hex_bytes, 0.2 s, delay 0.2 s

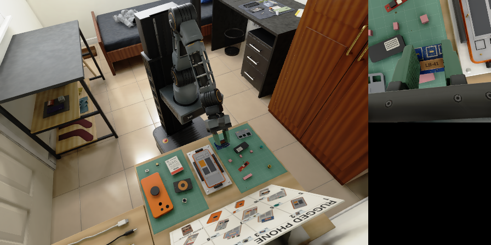R 107 691 454, 21 70 -69, -95 -2 -32, 32. Base. Camera 749, -6 77 63, 100 8 0

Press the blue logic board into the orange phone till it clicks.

93695293C8697EF7E6FF0800800800
